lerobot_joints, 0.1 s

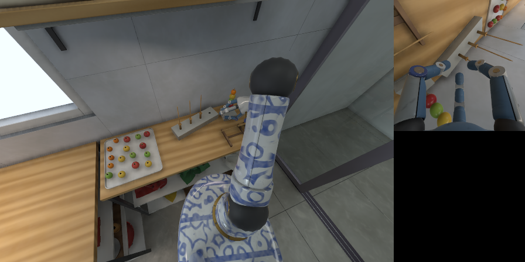R joints 9 35 -28 104 63 81 -125, 514 -50 141, 22 73 -64, 44 51 74, 29, tips 0 -28 146, 23 13 147, -11 7 147. Torso joints 483. Base. Camera 13 143 698, 58 -6 -81, -10 -99 0
{"j1.pos": 9.4, "j2.pos": 35.1, "j3.pos": -27.5, "j4.pos": 103.6, "j5.pos": 63.3, "j6.pos": 80.9, "j7.pos": -125.1, "grip.pos": 21, "thumb_x.pos": 0.0, "thumb_y.pos": -28.0, "thumb_z.pos": 146.4, "index_x.pos": 22.8, "index_y.pos": 13.2, "index_z.pos": 146.7, "middle_x.pos": -11.5, "middle_y.pos": 6.9, "middle_z.pos": 146.9, "t1.pos": 483.3, "forward.pos": 0.0, "left.pos": 0.0, "turn_left.pos": 0.0}

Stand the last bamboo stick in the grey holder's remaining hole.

{"j1.pos": 5.5, "j2.pos": 31.4, "j3.pos": -30.2, "j4.pos": 103.8, "j5.pos": 56.9, "j6.pos": 75.8, "j7.pos": -123.1, "grip.pos": 21, "thumb_x.pos": 0.0, "thumb_y.pos": -28.0, "thumb_z.pos": 146.4, "index_x.pos": 23.3, "index_y.pos": 13.8, "index_z.pos": 146.8, "middle_x.pos": -11.6, "middle_y.pos": 7.2, "middle_z.pos": 146.1, "t1.pos": 483.3, "forward.pos": -0.1, "left.pos": 0.1, "turn_left.pos": 0.0}
